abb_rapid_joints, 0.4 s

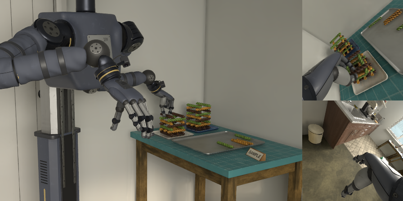R joints 37 69 -36 125 -129 76 -133, 490 -307 284, 0 0 -100, 100 0 0, 96, tips 15 -12 123, 21 106 124, 4 106 125, -13 107 122, -28 104 102. L joints -51 4 76 109 47 -58 4, -2 642 115, 0 0 -100, -39 -92 0, 3, tips 15 -34 124, 16 -59 125, 7 -45 62, -10 -43 56, -22 -42 51. Torso joints 790. Base. Camera 1151 -1181 541, -56 81 -16, 82 57 0
T_ROB_R: MoveAbsJ [37.3,68.9,-35.8,125.0,-128.6,76.3,-133.2], vmax, fine, tool0;
T_ROB_R: g_MoveTo 96.0;
T_ROB_R: Set_thumb [14.9,-12.0,123.1];
T_ROB_R: Set_index [21.1,105.6,124.2];
T_ROB_R: Set_middle [3.9,106.3,125.3];
T_ROB_R: Set_ring [-12.6,106.7,121.6];
T_ROB_R: Set_little [-28.2,104.4,102.2];
T_ROB_L: MoveAbsJ [-50.6,3.9,76.4,109.2,47.3,-57.6,3.8], vmax, fine, tool0;
T_ROB_L: g_MoveTo 3.0;
T_ROB_L: Set_thumb [15.1,-33.9,123.9];
T_ROB_L: Set_index [15.7,-58.8,125.1];
T_ROB_L: Set_middle [6.5,-45.0,62.3];
T_ROB_L: Set_ring [-10.3,-42.6,55.9];
T_ROB_L: Set_little [-21.8,-41.6,51.0];
Set_torso [790.4];
Set_base [0.0,0.0,0.0];

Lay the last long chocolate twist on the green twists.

T_ROB_R: MoveAbsJ [37.3,68.8,-35.8,125.0,-128.6,76.4,-133.2], vmax, fine, tool0;
T_ROB_L: MoveAbsJ [-50.2,3.9,76.1,108.6,46.9,-57.1,3.5], vmax, fine, tool0;
T_ROB_L: g_MoveTo 7.0;
T_ROB_L: Set_thumb [15.0,-30.7,124.1];
T_ROB_L: Set_index [14.9,-62.0,125.1];
T_ROB_L: Set_middle [6.5,-45.0,62.2];
T_ROB_L: Set_ring [-10.5,-42.5,56.0];
T_ROB_L: Set_little [-21.1,-40.7,51.8];
